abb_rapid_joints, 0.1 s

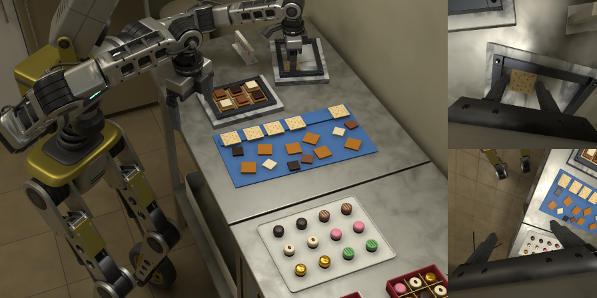R joints 136 4 -105 70 136 -97 63, 403 22 315, 0 0 -100, 0 100 0, 110. L joints -13 72 34 78 68 -104 16, 301 631 33, 0 0 -100, -62 78 0, 58. Torso joints 398. Base. Camera 1203 -876 1329, -45 57 -69, 81 59 -4
T_ROB_R: MoveAbsJ [135.9,4.1,-104.5,69.9,136.2,-97.3,62.9], vmax, fine, tool0;
T_ROB_R: g_MoveTo 110.0;
T_ROB_L: MoveAbsJ [-13.3,71.7,33.5,78.1,68.2,-104.4,16.3], vmax, fine, tool0;
T_ROB_L: g_MoveTo 57.8;
Set_torso [397.9];
Set_base [0.0,0.0,0.0];

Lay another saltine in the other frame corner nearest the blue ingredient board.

T_ROB_L: MoveAbsJ [-12.9,70.6,35.9,76.6,69.3,-104.9,14.3], vmax, fine, tool0;
